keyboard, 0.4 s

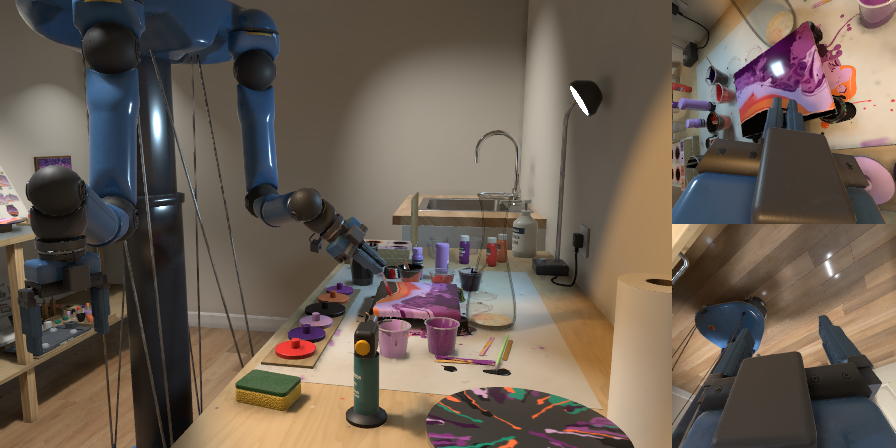R -413 294 791, 0 100 0, -58 0 -81, 94. L 96 291 1226, 74 66 8, -47 60 -65, 9. Base. Camera 426, 0 15 99, 100 1 0

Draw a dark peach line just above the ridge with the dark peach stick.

L> r1 s5 q2 j1 x9
